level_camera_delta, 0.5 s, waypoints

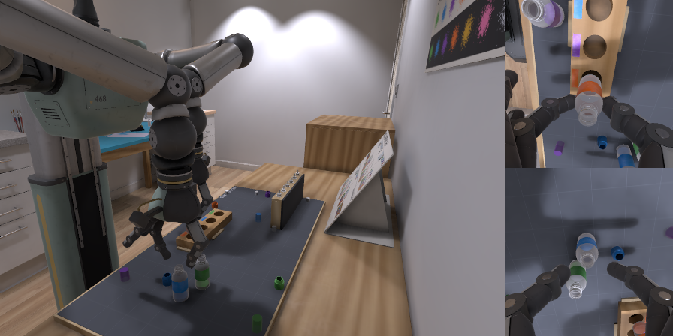R -137 325 480, -3 100 2, -92 -4 39, 38, tips 0 -29 145, 23 103 129, 0 27 146, -23 103 129. L -153 327 677, -4 100 1, 93 4 -38, 24, tips 0 22 144, 23 -78 145, 0 -20 146, -23 -78 145. Base. Camera 440, 1 29 96, 100 -2 0

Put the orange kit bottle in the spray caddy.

R499529498500500500501t500500500i500500500m500500500r500500500 L502517499499500500486t500490497i500500500m500515495r500500500 B500500500
